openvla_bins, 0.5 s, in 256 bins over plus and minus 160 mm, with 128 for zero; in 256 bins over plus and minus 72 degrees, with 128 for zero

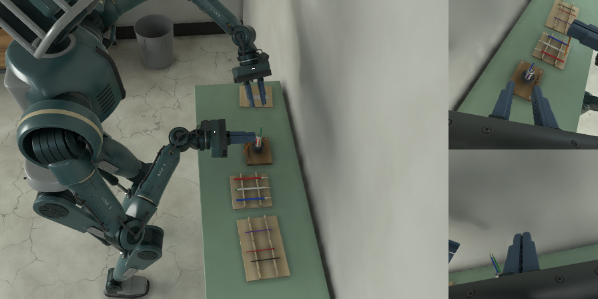R 79 -36 1274, 100 -4 6, 6 79 -61, 2. L 106 -150 1375, 22 95 21, -94 26 -20, 28. Base. Camera 1154, 0 -62 -79

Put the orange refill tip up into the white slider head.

134 89 155 131 150 107 0 128 128 128 128 128 128 64 128 128 128
